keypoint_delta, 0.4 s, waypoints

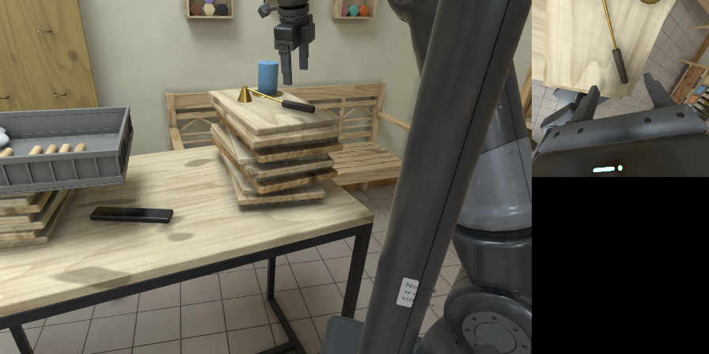R 78 166 874, 12 97 21, 48 -25 84, 80. Camera 1351, 1 46 89, 100 -3 0

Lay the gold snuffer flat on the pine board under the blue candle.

R506459472487507474515492525
